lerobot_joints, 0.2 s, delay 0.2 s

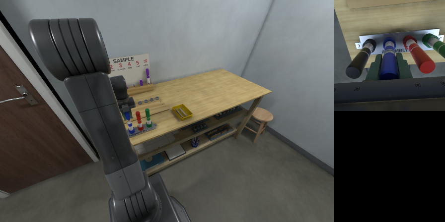R joints 1 26 93 0 60 0, 494 -73 962, 0 0 -100, -2 -100 0, 26. Torso joints 421. Base. Camera -94 -39 1471, 68 -35 -65, -46 -89 0
{"j1.pos": 1.0, "j2.pos": 26.5, "j3.pos": 93.4, "j4.pos": 0.0, "j5.pos": 60.0, "j6.pos": 0.1, "grip.pos": 24, "t1.pos": 420.8, "forward.pos": 0.0, "left.pos": 0.0, "turn_left.pos": 0.0}

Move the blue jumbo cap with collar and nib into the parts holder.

{"j1.pos": 1.1, "j2.pos": 37.1, "j3.pos": 82.8, "j4.pos": 0.2, "j5.pos": 59.5, "j6.pos": -0.2, "grip.pos": 1, "t1.pos": 420.8, "forward.pos": 0.0, "left.pos": 0.1, "turn_left.pos": 0.0}
